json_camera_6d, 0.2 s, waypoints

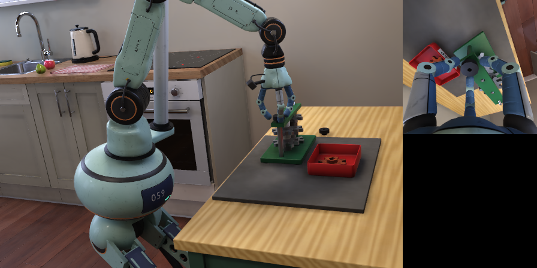R 232 -57 1419, 12 94 31, -3 -31 95, 44, tips 0 -30 146, 26 15 147, -25 15 147. Base. Camera 587, -12 -94 -31
{"arm": {"position": [0.232, -0.057, 1.419], "rotation": [-0.992, 0.127, 0.014, -0.027, -0.314, 0.949], "gripper": 0.044, "thumb": [0.000, -0.030, 0.146], "index": [0.026, 0.015, 0.147], "middle": [-0.025, 0.015, 0.147]}, "base": [0.000, 0.000, 0.000]}

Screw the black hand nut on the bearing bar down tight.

{"arm": {"position": [0.232, -0.057, 1.419], "rotation": [-0.337, 0.338, -0.879, -0.934, 0.000, 0.358], "gripper": 0.044, "thumb": [0.000, -0.030, 0.147], "index": [0.025, 0.016, 0.147], "middle": [-0.026, 0.015, 0.147]}, "base": [-0.001, 0.000, 0.000]}
